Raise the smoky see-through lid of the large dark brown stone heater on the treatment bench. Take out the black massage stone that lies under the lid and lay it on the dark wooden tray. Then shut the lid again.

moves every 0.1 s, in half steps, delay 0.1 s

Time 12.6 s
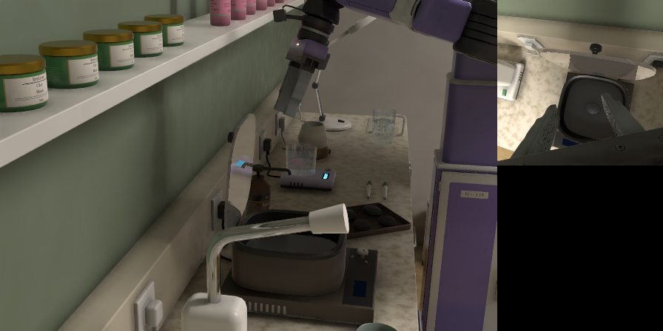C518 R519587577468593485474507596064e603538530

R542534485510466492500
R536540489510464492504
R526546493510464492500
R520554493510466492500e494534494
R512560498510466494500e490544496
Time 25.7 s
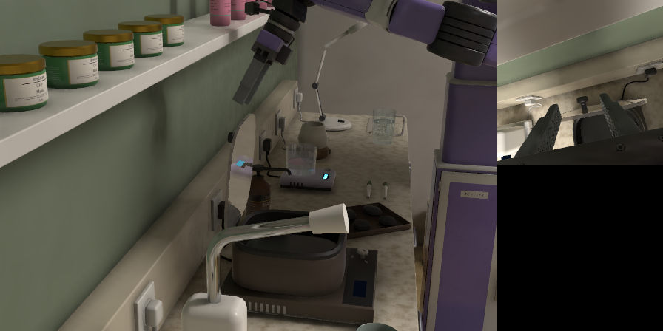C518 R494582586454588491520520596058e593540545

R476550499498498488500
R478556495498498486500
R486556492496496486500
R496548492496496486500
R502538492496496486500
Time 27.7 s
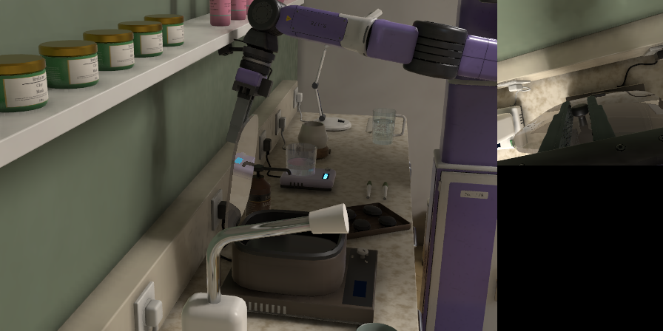C518 R493602582470594485518521596024e588549552

R584512484504492508500
R592524483506492508500
R592534483508494508500
R588544483508494508500
R582552486510494508500
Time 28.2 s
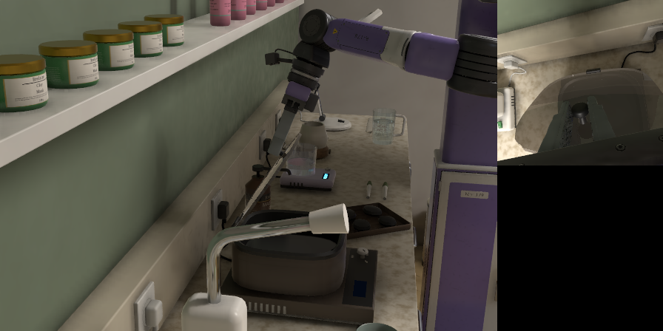C518 R514608577463592488510517598024e599552529

R574562488510494508500
R568570488510494508500e548554443
R560578490512496508500e548566449
R552582492512498508500
R540580497510498508500
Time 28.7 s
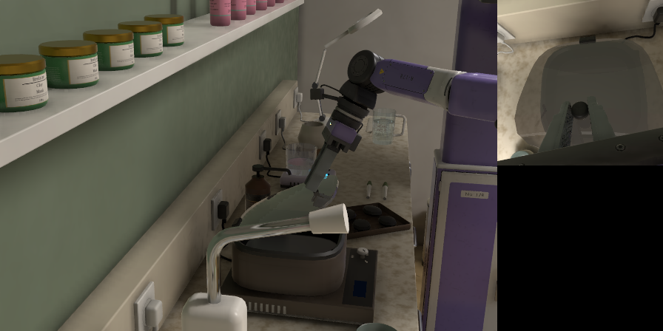C518 R534629573454589495503507600024e617568509

R528574499510498506500
R518560501508500504500
R512544504506500502500
R506530504504500502500e512534498
R504520506502500502500
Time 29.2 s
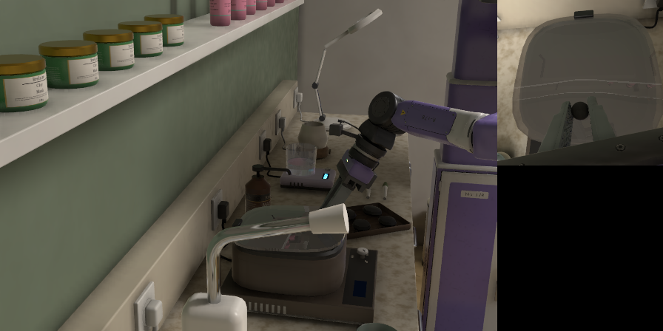C518 R538643572450587500501501600024e624579504

R504510506
R502504506
hold
R502500506
R502500506500502498533
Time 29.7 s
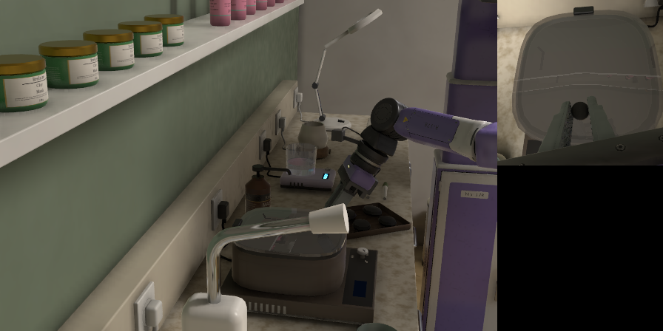C518 R538646572449586501501500600024e625582504

hold
hold
hold
hold
hold
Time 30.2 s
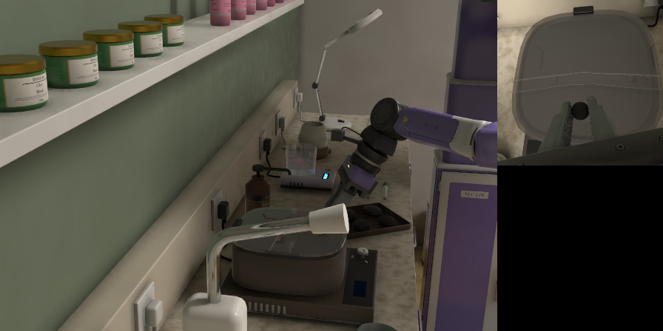C518 R538646572449586501502500600031e625582504

R500498500500500500500
hold
R500496498500500500509
R504482498
R512462500500500500519
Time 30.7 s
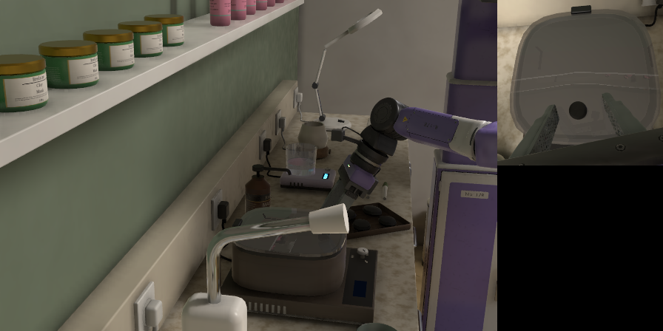C518 R539644572449586501502500600066e625581504

R520438499
R526420499500500500518
R528412501
R528416501500500500508e510454492
R522434499
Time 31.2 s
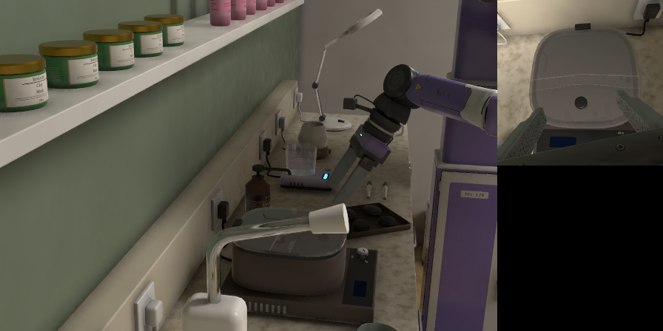C518 R545624572449586501502500600110e628569501

R516456500
R508476502
hold
hold
R500498500
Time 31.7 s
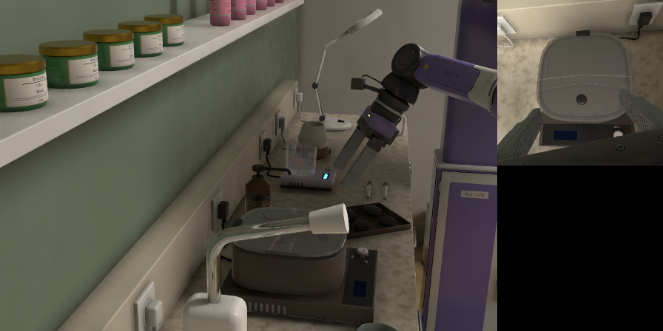C518 R547618572449586501502500600110e629565500

hold
hold
hold
hold
hold
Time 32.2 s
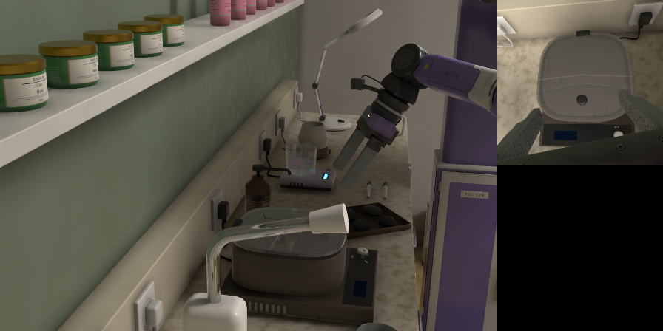C518 R547618572449586501502500600110e629565500

hold
hold
hold
hold
hold
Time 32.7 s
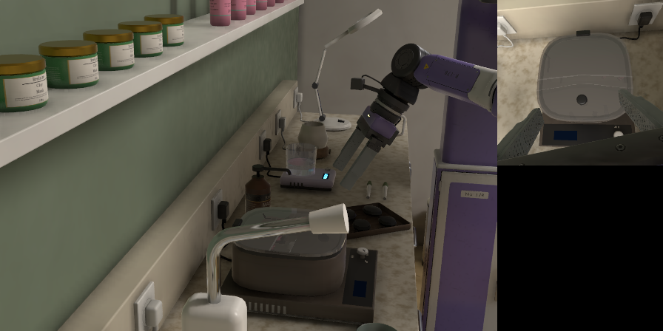C518 R547618572449586501502500600110e629565500

hold
hold
